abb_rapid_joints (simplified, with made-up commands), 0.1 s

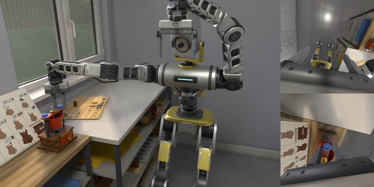R joints 105 15 88 73 76 93 65, 355 -602 194, 0 0 -100, -46 89 0, 35. L joints 147 -3 -116 43 -32 115 -134, 404 13 485, 0 0 -100, 0 -100 0, 110. Torso joints 359. Base. Camera 1202 189 624, -88 -35 -33, -36 93 -3
T_ROB_R: MoveAbsJ [104.6,14.5,87.9,72.6,76.1,93.0,64.8], v10, fine, tool0;
T_ROB_R: g_MoveTo 34.7;
T_ROB_L: MoveAbsJ [146.8,-3.1,-115.7,42.7,-31.5,115.1,-134.1], v10, fine, tool0;
T_ROB_L: g_MoveTo 110.0;
Set_torso [359.1];
Set_base [0.0,0.0,0.0];

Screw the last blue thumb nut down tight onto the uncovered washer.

T_ROB_R: MoveAbsJ [105.8,14.5,89.2,72.5,74.4,91.8,39.2], v60, fine, tool0;
Set_base [-0.2,0.0,0.0];
